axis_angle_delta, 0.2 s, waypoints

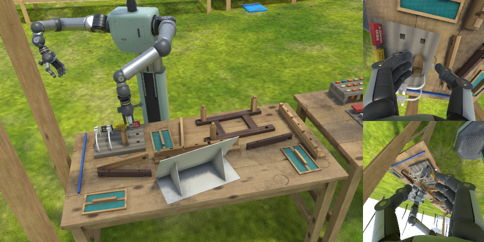R 448 -400 381, 28 50 -82, -96 7 -29, 49, tips 0 -34 145, 23 33 146, 0 33 146, -23 33 146. L 613 133 177, -1 1 -100, 84 55 0, 50, tips 0 34 145, 23 -33 147, 0 -33 147, -23 -33 146. Base. Camera 1938 865 1251, -77 -24 -59, -26 96 -6

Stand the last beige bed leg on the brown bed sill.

right position: 0.0 0.1 0.0; gripper: 5.0; thumb: 0.0 0.0 0.0; index: 0.0 0.0 0.0; middle: 0.0 0.0 0.0; ring: 0.0 0.0 0.0
left position: 1.2 -3.6 0.0; rotation: -0.03 -0.05 -1.00 6.4; gripper: 5.0; thumb: 0.0 0.0 0.0; index: 0.0 0.0 0.0; middle: 0.0 -0.1 0.0; ring: 0.0 0.0 0.0
base: 0.0 0.0 0.0
